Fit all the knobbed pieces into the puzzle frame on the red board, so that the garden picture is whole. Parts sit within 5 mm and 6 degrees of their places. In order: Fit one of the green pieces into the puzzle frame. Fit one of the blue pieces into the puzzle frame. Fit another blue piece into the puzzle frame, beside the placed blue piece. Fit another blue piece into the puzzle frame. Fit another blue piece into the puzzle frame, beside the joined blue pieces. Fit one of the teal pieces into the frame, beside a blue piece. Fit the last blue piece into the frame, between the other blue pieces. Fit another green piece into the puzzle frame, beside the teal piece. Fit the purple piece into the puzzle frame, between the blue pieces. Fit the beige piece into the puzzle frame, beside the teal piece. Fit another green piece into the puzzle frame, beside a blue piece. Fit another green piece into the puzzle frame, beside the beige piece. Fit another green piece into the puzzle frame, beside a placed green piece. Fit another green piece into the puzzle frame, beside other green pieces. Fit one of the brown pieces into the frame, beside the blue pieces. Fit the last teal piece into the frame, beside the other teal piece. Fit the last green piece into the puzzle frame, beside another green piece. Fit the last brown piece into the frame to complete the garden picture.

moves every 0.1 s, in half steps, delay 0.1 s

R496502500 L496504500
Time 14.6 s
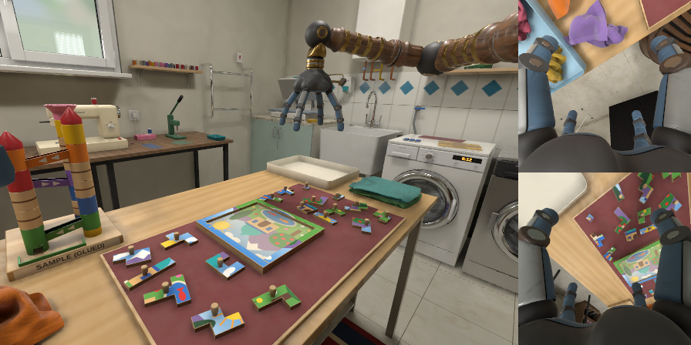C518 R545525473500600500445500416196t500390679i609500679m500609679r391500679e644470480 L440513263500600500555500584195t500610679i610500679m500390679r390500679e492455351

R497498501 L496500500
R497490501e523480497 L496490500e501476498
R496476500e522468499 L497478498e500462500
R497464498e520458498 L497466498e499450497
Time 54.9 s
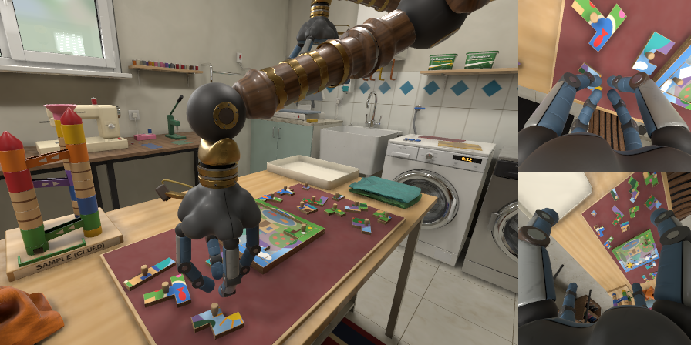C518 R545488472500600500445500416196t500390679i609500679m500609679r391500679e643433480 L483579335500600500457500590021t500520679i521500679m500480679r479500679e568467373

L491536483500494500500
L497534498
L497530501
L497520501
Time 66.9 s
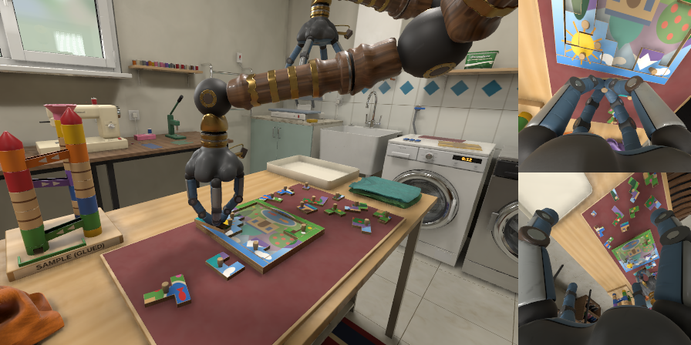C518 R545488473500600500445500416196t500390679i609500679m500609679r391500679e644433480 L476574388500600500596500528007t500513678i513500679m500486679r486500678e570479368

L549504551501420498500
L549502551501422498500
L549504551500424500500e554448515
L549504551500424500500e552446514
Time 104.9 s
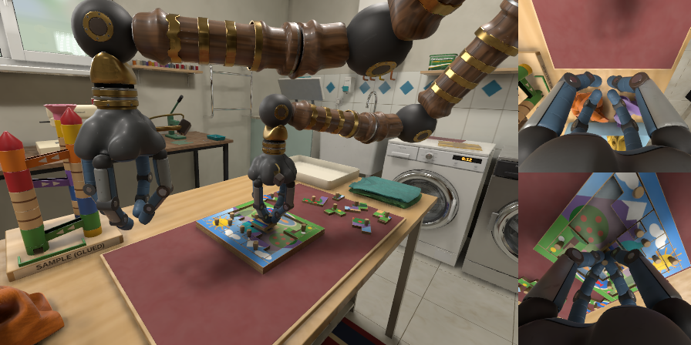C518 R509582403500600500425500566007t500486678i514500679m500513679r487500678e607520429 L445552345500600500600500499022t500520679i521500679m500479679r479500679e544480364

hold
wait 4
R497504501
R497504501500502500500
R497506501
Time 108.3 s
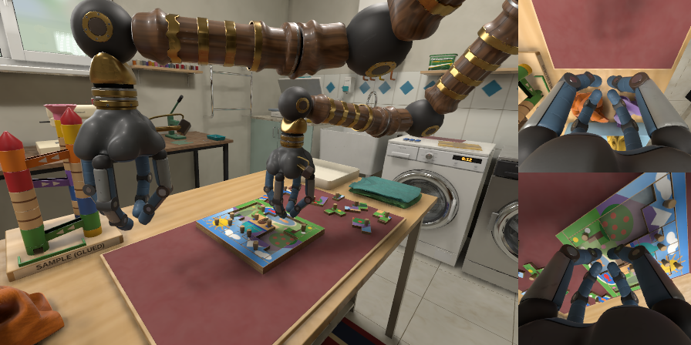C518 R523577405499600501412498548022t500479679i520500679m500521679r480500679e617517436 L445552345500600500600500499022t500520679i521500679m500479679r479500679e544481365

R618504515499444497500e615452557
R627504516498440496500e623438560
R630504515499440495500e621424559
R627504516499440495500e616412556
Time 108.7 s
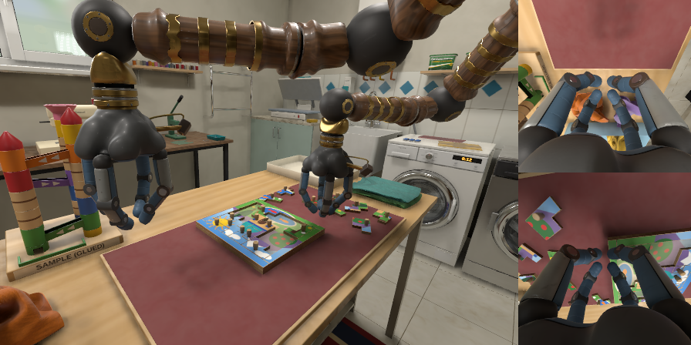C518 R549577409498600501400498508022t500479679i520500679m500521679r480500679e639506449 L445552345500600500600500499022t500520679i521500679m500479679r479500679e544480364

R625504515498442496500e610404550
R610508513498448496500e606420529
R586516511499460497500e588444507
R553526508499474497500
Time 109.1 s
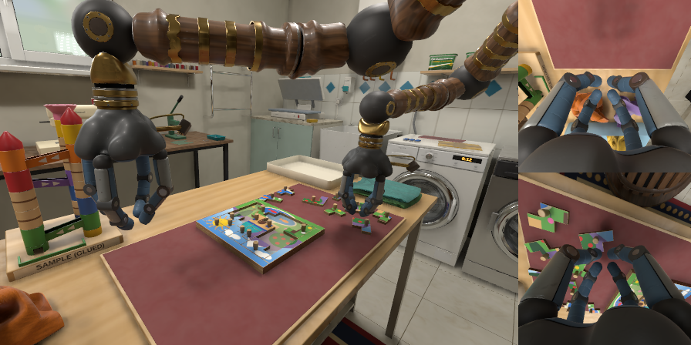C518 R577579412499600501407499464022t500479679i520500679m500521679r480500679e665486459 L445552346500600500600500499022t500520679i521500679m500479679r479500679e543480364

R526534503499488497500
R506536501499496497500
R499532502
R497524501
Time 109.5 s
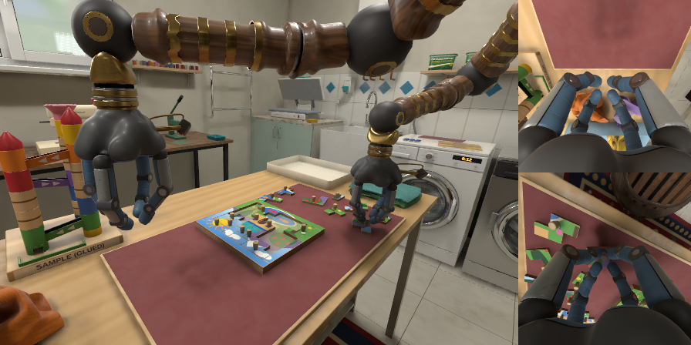C518 R581585412500600500409500459022t500479679i520500679m500521679r480500679e666485459 L445553345500600500600500499022t500520679i521500679m500479679r479500679e543481364

R497514501
hold
R497504501
hold
hold
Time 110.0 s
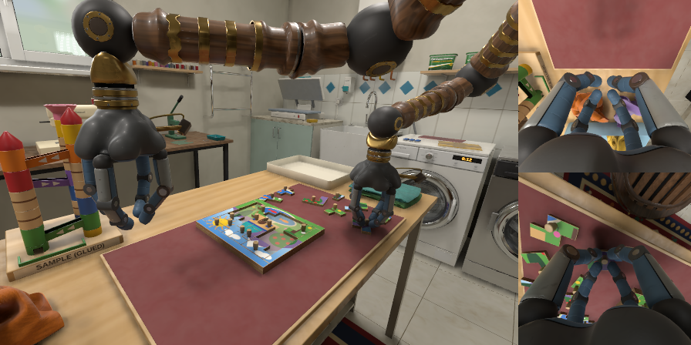C518 R581587412500600500409500459022t500479679i520500679m500521679r480500679e666486459 L445552345500600500600500499022t500520679i521500679m500479679r479500679e543481364

hold
Rt500505500i495500500m500495500r505500500
R497504501
Rt500505500i494500500m500494500r505500500
Rt500505500i494500500m500494500r505500500
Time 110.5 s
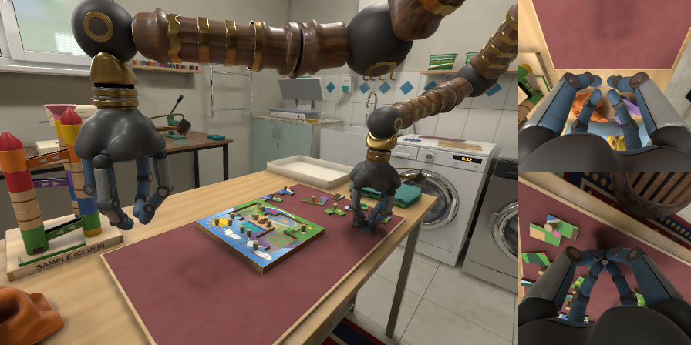C518 R581587412500600500409500459014t500484679i517500679m500517679r483500679e666486459 L445552345500600500600500499022t500520679i521500679m500479679r479500679e543481364

Rt500505500i494500500m500494500r505500500
Rt500501499i498500499m500498499r501500499
R498500499t500504497i493500495m500493495r507500496
R498496499t500508495i487500492m500487492r512500493
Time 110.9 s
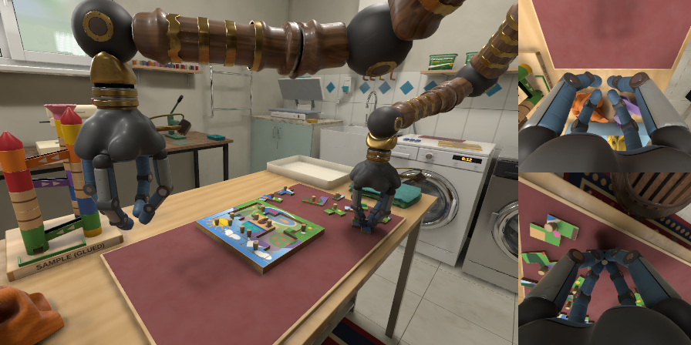C518 R581587412500600500409500459009t500486679i514500680m500514680r485500679e666486459 L445553345500600500600500499022t500520679i521500679m500479679r479500679e543481364

R496480500t500511494i484500490m500484490r516500491
R494464499t500510494m500485491r515500491
R489456496
R477456491500504500500
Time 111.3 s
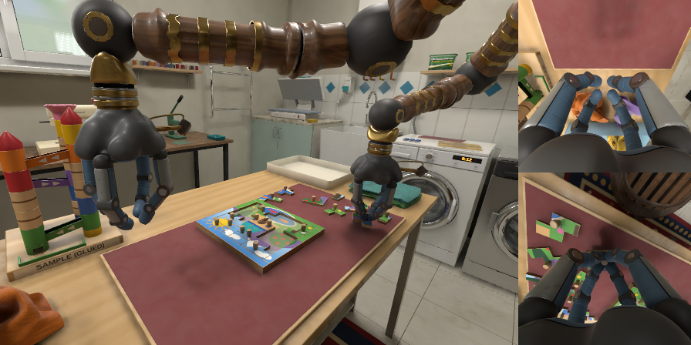C518 R580579412500600500409500459007t500487678i513500679m500513679r487500679e666484460 L445552345500600500600500499022t500520679i521500679m500479679r479500679e543481364

R450468478500510500500
R423484465501514498500
R401496456501516498500
R387502448500518500500
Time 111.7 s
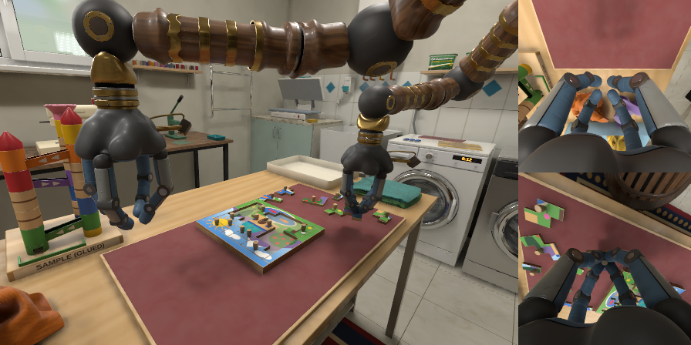C518 R568574406500600500406500467007t500487678i513500679m500513679r487500679e657489459 L445552345500600500600500499022t500520679i521500679m500479679r479500679e543481364

R383504446500520500500e406574455
R383504446502522501500
R385504447502522501500
R385504447502520501500
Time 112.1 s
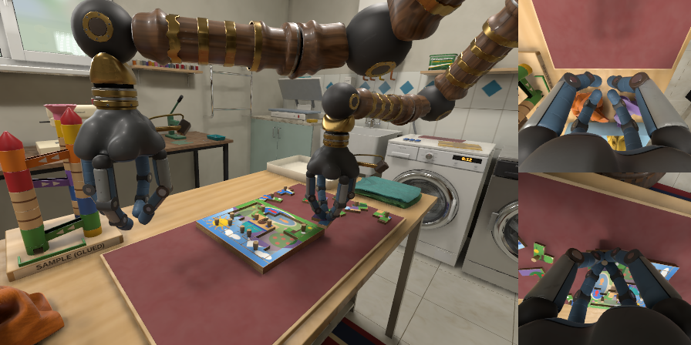C518 R540574393501600500401501484007t500487678i513500679m500513679r487500679e626509447 L445552345500600500600500499022t500520679i521500679m500479679r479500679e544481364

R388504449501520503500
R394506452502518504500
R410510460502516504500e430512462
R432516470501512503500
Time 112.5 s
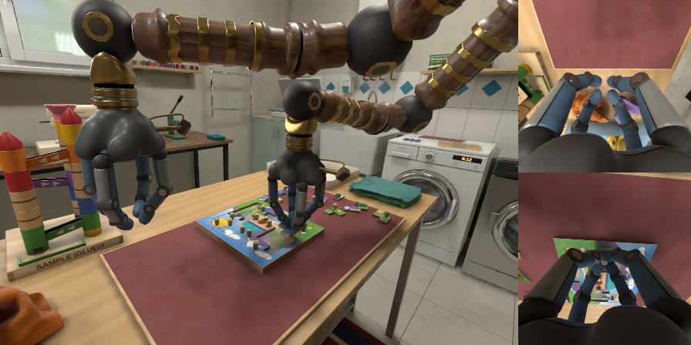C518 R520575383502600500400502497007t500487678i513500679m500513679r487500679e608514437 L445553345500600500600500499022t500520679i521500679m500479679r479500679e544481364

R458522485501506503500
R480528495
R492526502
R496522502501500503500
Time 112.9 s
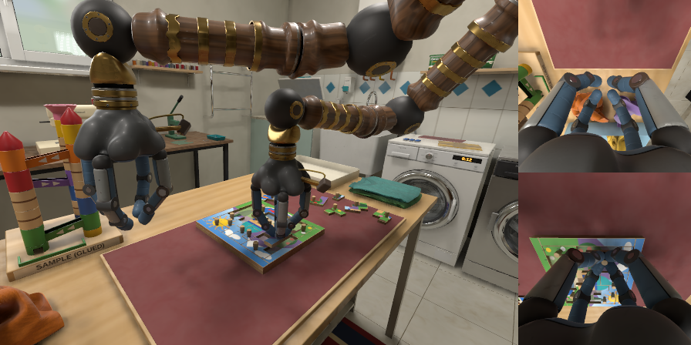C518 R513579380501600500400501501007t500487678i513500679m500513679r487500679e599515432 L445553345500600500600500499022t500520679i521500679m500479679r479500679e544480364

R496516500
R496512500
hold
hold
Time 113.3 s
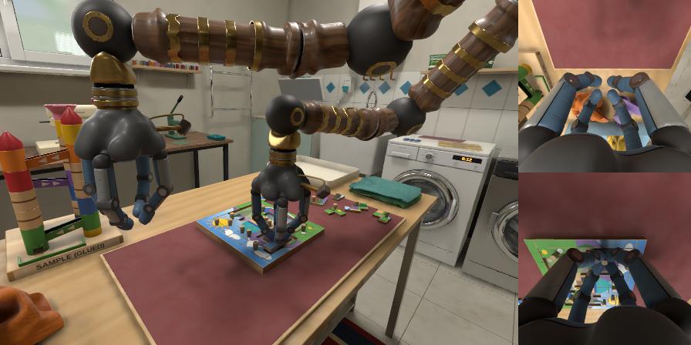C518 R513582380500600501400500501007t500487678i513500679m500513679r487500679e600516432 L445553345500600500600500499022t500520679i521500679m500479679r479500679e544480364

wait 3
R498504499
R498506499500502500500
R500506500
R498506499
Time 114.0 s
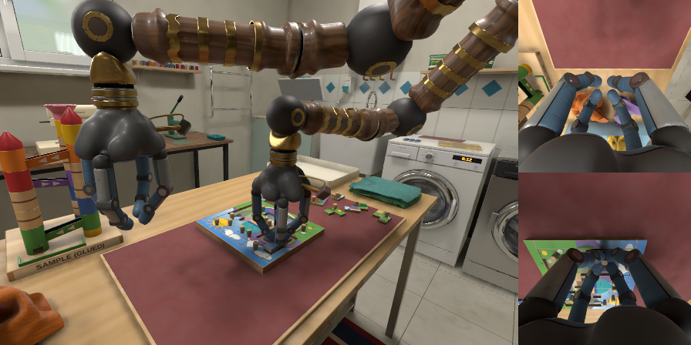C518 R513582380500600501400500502007t500487678i513500679m500513679r487500679e601516431 L445553345500600500600500499022t500520679i521500679m500479679r479500679e544480364

R497508501
R497510501
R497510501
R496512500
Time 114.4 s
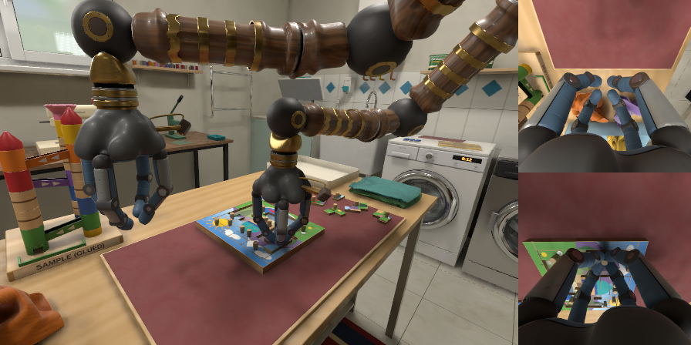C518 R513583380500600501400500502007t500487678i513500679m500513679r487500679e601516431 L445553345500600500600500499022t500520679i521500679m500479679r479500679e544480364

R496514500
R497512498
R497508501
R497506501
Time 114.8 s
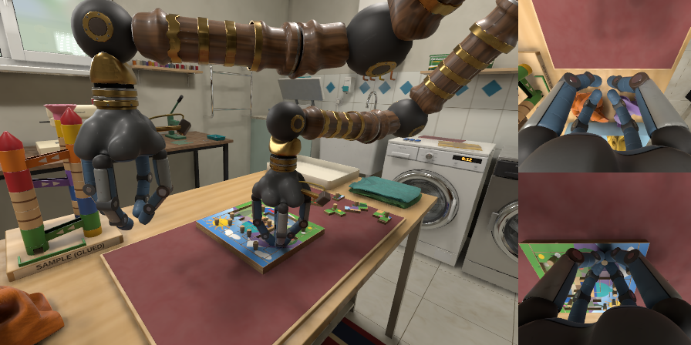C518 R513585380500600500400500502007t500487678i513500679m500513679r487500678e601517431 L445553345500600500600500499022t500520679i521500679m500479679r479500679e544480364

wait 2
R497504501t500505498i492500496m500492496r508499496
Rt500501500i499500500m500499500r501500500
Rt500499500i501500500m500501500r499500500
R497504501t500499499i501500499m500501499r499500499
Rt500498499i502500499m500502499r498500499
Rt500497500i502500500m500502500r498500500
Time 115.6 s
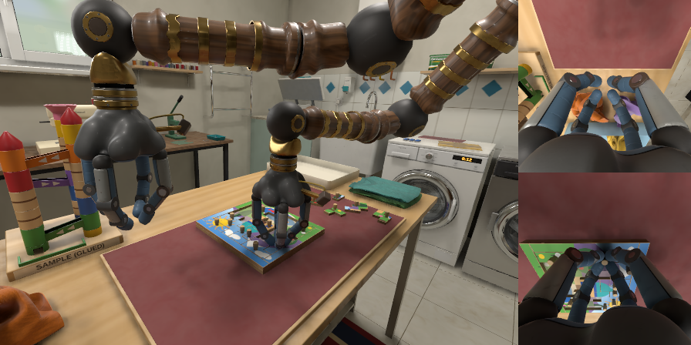C518 R513585380500600501400500502011t500485678i515500679m500516679r485500679e601517431 L445553345500600500600500499022t500520679i521500679m500479679r479500679e544480364

R496496500t500495500i506500500m500506500r495500500
R497488501i505500500m500504500
R500478500
R505472503
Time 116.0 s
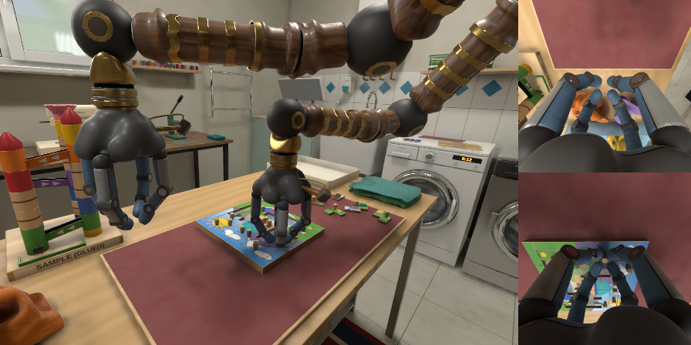C518 R513583380500600501400500502020t500480678i520500679m500520679r480500678e601516431 L445553345500600500600500499022t500520679i521500679m500479679r479500679e544480364

R526476515
R548484525e556492535
R572492539e571470564
R590500548e593464568
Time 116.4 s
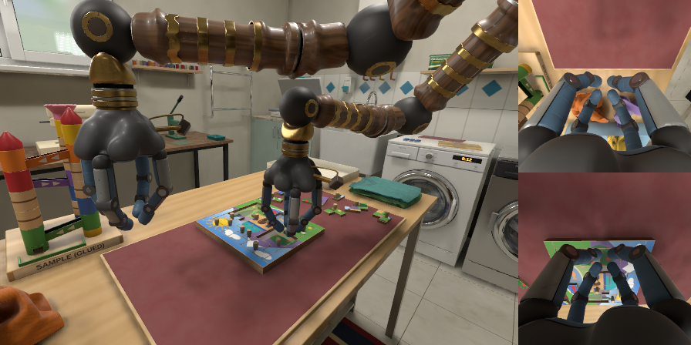C518 R521577384499600501400499502021t500480678i521500679m500520679r480500678e607515435 L445553345500600500600500499022t500520679i521500679m500479679r479500679e544480364

R602504555e614470555
R607504555e624470546
R610504557
R612502558
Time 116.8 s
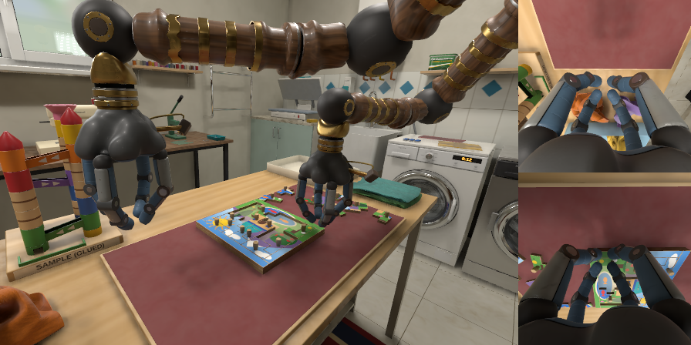C518 R548577398499600501400499502021t500480678i521500679m500520679r480500678e636506450 L445552346500600500600500499022t500520679i521500679m500479679r479500679e544481365

R614502559
R614504559
R614504559499498497500
R613502561
